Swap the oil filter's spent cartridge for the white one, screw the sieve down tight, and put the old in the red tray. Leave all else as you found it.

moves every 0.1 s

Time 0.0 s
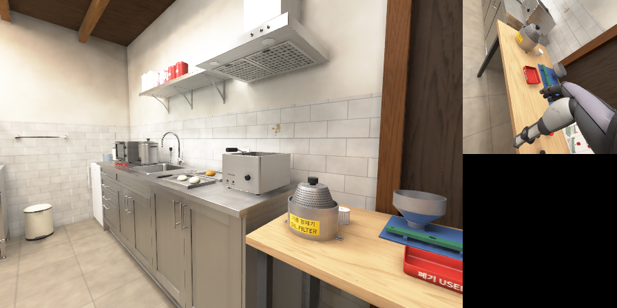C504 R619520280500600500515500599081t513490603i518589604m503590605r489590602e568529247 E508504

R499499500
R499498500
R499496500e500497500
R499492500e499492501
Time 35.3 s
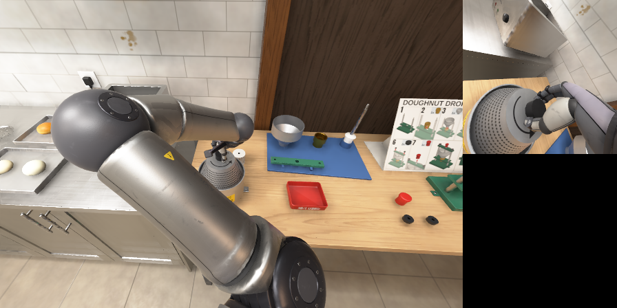C545 R491615366500600500455500589032t513517605i520561605m505562606r492534555e465534296 E439545

Rt500512498i499494499m500493498r500500498
Rt501516496i499491498m500491497
R500499499500487500500r500500497
R500499499500465500500t501516496i499491498m500491498
R500499499500444500500r500500498
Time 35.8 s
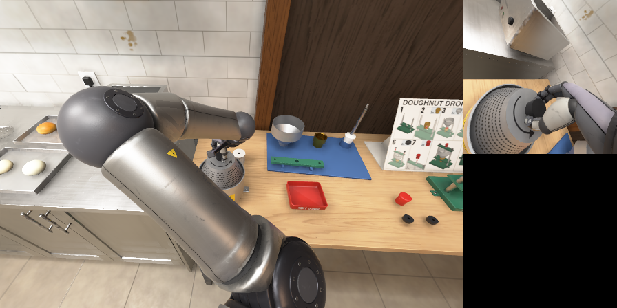C545 R491615366501600500445501584030t513519604i520561605m505561605r492534552e467534298 E439545

R500499499500431501500r500500498
R500499498500427501500r500500498
R500499498500426501500
R500499498500426501500t500516496r500500498
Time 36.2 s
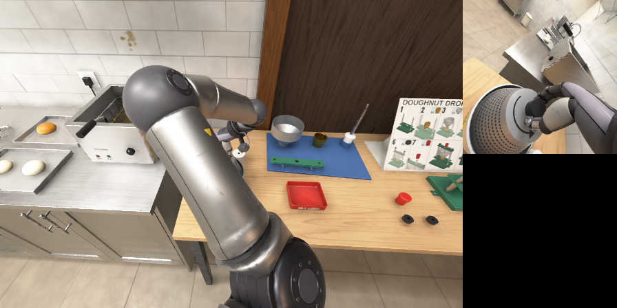C545 R490615366500600500402500520029t513518604i520560605m505560605r492534550e477534312 E439545

R500499498500426501500
R500499498500426500500
R500499498500426500500r500501499
R500499498500426500500
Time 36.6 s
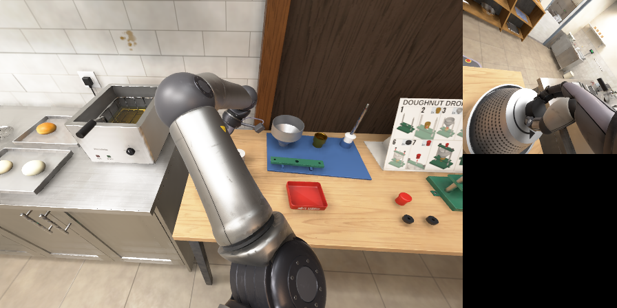C545 R490615366500600500420500440029t513518604i520560605m505560605r492534548e482541320 E439545

R500499498500427500500
R500499498500427501500
R500499498500427500500r500501499
R500499498500426500500
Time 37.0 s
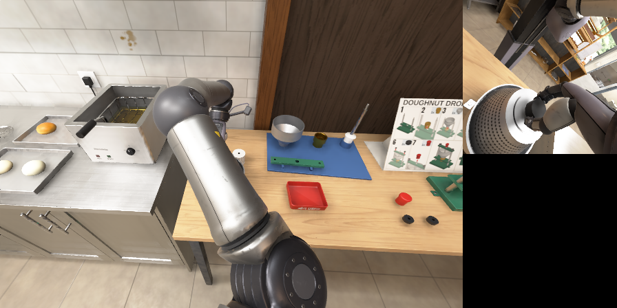C545 R491615366500600500489500401029t513518604i520560605m505560605r492535548e478546321 E439545

R500499498500426500500e468504475
R500499498500426500500e457510464
R500499498500426500500e448519454
R500499498500425500500e445527445
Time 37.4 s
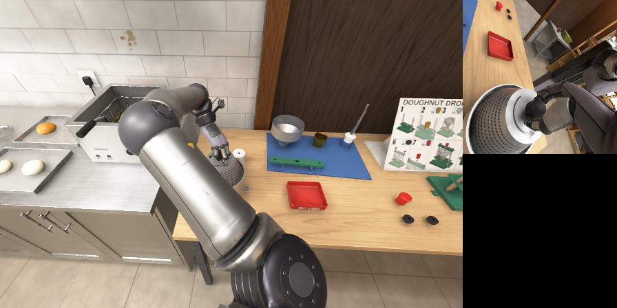C545 R490615366500600500566500425029t513518604i520560605m505560605r492536547e465549312 E439545

R500499498500425500500e453522442
R500499498500425500500
R500499499501426500500
R500498499501426500500
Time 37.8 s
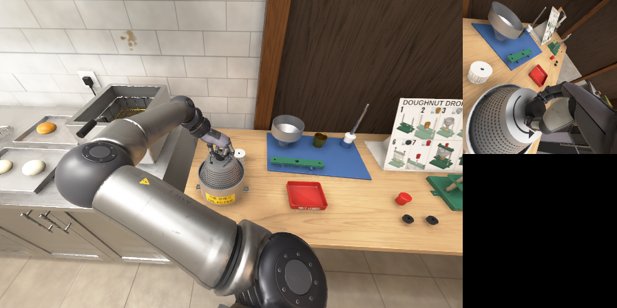C545 R491615366499600499600501499029t514518604i520560605m505560605r492536547e453552293 E439545

R500499498501426500500
R500498498501437499500t499508498i499496499m500496499
R500498498502459499500t501500500i500499500m500499500
R500499498501492500500t500498500i500501500m500501500
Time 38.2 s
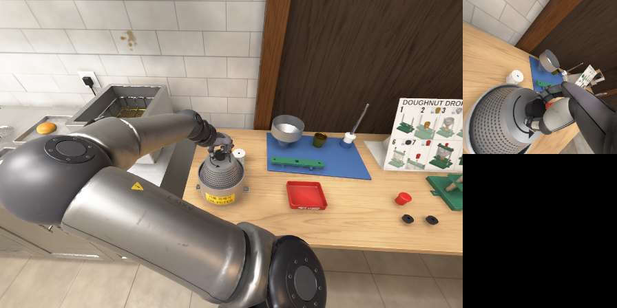C545 R490615366500600499578501562030t514518604i520561605m505560606r492536547e456540284 E439545

R500499499501528501500t500497500i500503500m500503500
R500499499500554501500t499497500i500504500m500504500
R499499499501569500500t499495500i500505500m500506500r500499502
R500499499500574499500t499496500r500499504
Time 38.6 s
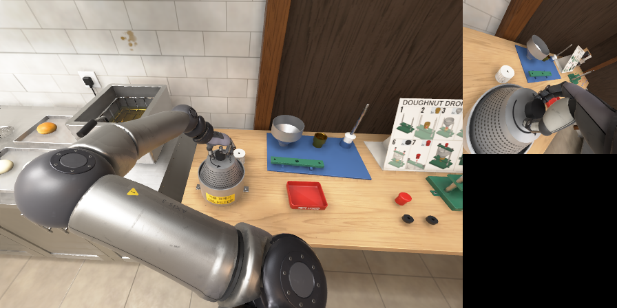C545 R491615366499600499596501529039t514514605i520565605m505565606r492536547e453549288 E439545

R500499499500575499500t499498500r500498505
R501499498500575499500r500499505
R501499498500574499500r500499504
R501499497500574500500r500500503
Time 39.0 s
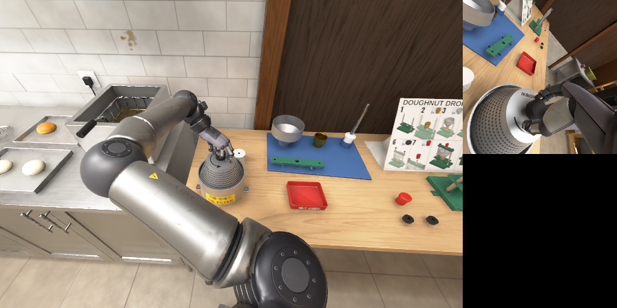C545 R491615366500600501585500448043t513511604i520567605m505567606r492534553e456558304 E439545

R501498498499574500500e536500547
R501498498499575501500e543484542
R501498498499575501500e549468534
R500498498500575501500e550460525
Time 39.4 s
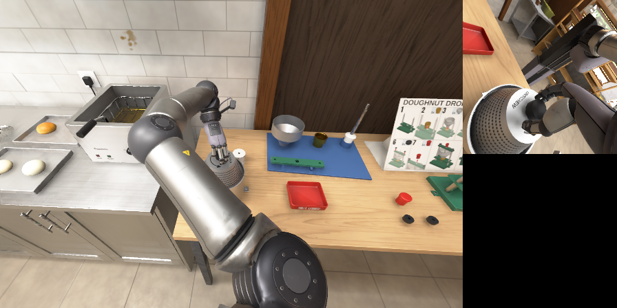C545 R491615366500600501528500404043t513511605i520567605m505567606r492534555e469555318 E439545

R500498497500574500500e545460515
R499499497499574500500
R499499497499574500500
R499499498499575500500
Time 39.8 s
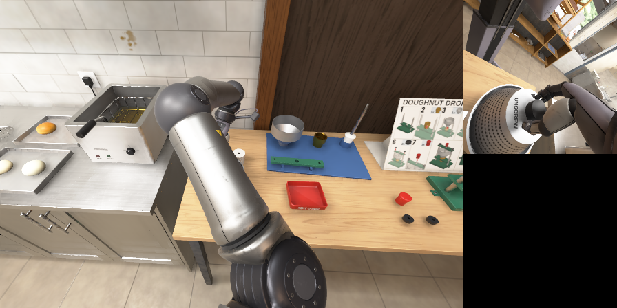C545 R490615366500600501448500414043t513511605i520567605m505567606r492534555e480544322 E439545

R499499499500575500500
R500498499500575500500
R500498499500574500500
R500499499500574500500
